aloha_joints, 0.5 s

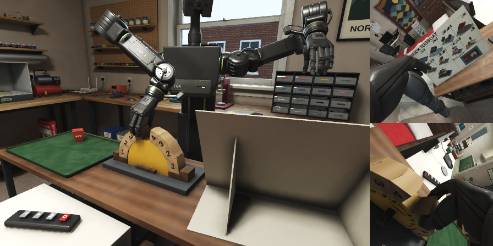R joints 117 12 -128 109 72 -75 108, 498 -73 143, -7 -23 -97, 97 -26 -1, 43, tips 13 10 104, 20 65 106, 5 65 106, -9 34 49, -18 34 44. L joints 48 117 -30 121 106 -62 17, 376 428 342, 0 0 -100, -100 0 0, 81, tips 13 10 103, 18 -89 104, 3 -90 105, -11 -90 102, -24 -88 86. Torso joints 705. Base. Camera 1098 223 353, -93 -23 -27, -25 97 2
[0.832, 2.047, -0.527, 2.115, 1.846, -1.078, 0.305, 1.00, 0.013, 0.010, 0.103, 0.018, -0.089, 0.104, 0.003, -0.090, 0.105, -0.011, -0.090, 0.102, -0.024, -0.088, 0.086, 2.035, 0.217, -2.238, 1.910, 1.262, -1.310, 1.893, 0.53, 0.013, 0.010, 0.104, 0.020, 0.065, 0.106, 0.005, 0.065, 0.106, -0.009, 0.034, 0.049, -0.018, 0.034, 0.044, 0.705, 0.000, 0.000, 0.000]

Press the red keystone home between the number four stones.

[0.832, 2.048, -0.525, 2.118, 1.845, -1.078, 0.308, 1.00, 0.013, 0.010, 0.103, 0.018, -0.089, 0.104, 0.003, -0.089, 0.105, -0.011, -0.090, 0.102, -0.024, -0.088, 0.086, 2.205, 0.341, -2.291, 2.067, 1.288, -1.237, 1.828, 0.76, 0.013, 0.002, 0.105, 0.020, 0.076, 0.105, 0.005, 0.077, 0.106, -0.009, 0.034, 0.051, -0.018, 0.033, 0.047, 0.705, 0.000, 0.000, 0.000]
